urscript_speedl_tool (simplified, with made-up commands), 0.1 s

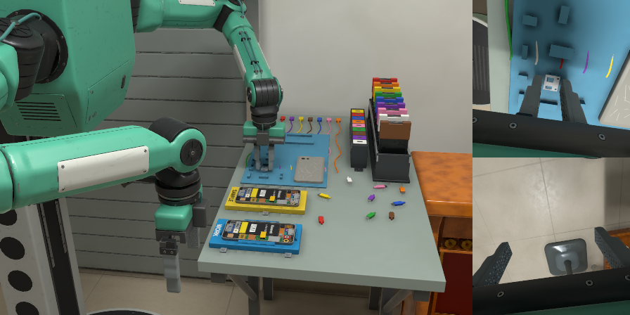R -100 517 733, 0 100 0, 18 0 98, 110. L 60 641 1358, 0 100 1, 99 0 -17, 24. Base. Camera 666, -1 41 91, 100 3 0

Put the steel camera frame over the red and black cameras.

right: speedl(in_tool([0.000, 0.000, 0.000, 0.00, 0.00, 0.00]), a=5)
right: rq_move(0)
left: speedl(in_tool([-0.002, 0.000, 0.005, 0.00, 0.00, 0.00]), a=5)
left: rq_move(199)
set_base([0.000, 0.000, 0.00])
